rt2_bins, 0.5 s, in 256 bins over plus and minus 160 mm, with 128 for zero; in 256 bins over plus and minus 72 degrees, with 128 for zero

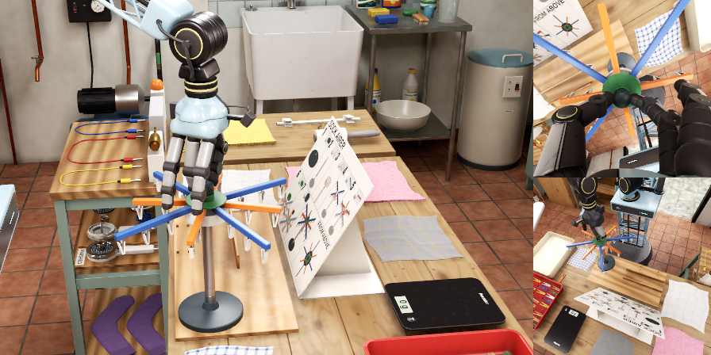R 576 -11 1116, 1 0 -100, -52 -86 0, 24, tips 0 -25 175, 30 94 176, 0 22 177, -30 95 176. Camera 499 -1281 1714, 14 90 -42, 99 -15 0

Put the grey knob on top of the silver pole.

0 127 128 128 128 128 28 239 128 128 128 128 128 128 128 128 128 128 128 128
